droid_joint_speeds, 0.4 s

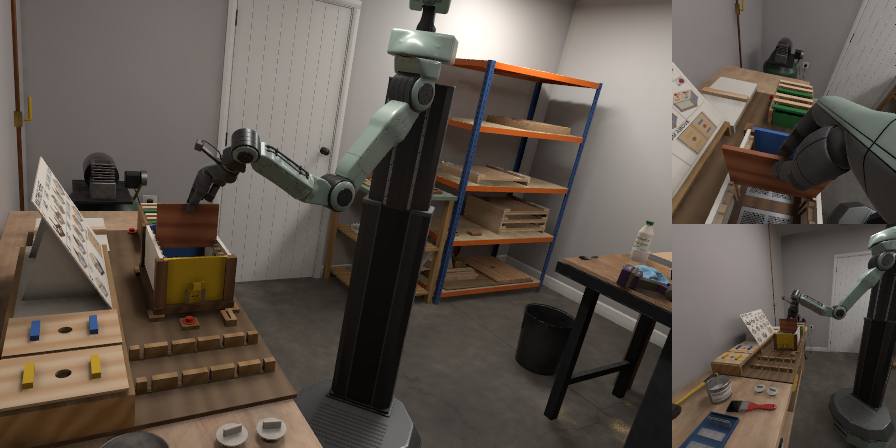R joints 33 33 87 -44 -105 101, 527 -475 272, 26 -33 -90, -80 -60 -1, 0, tips 20 47 148, 22 66 150, 8 54 76, -14 52 67. Torso joints 826. Base. Camera 1653 257 679, -92 -25 -29, -31 94 15

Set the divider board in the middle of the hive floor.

[0.00, -0.13, -0.28, 0.06, 0.30, 0.29, 1.00, 0.000, 0.000, 0.000, 0.000, 0.000, 0.000, 0.000, 0.000, 0.000, 0.000, 0.000, 0.000, 0.000, 0.000, 0.000, 0.000]
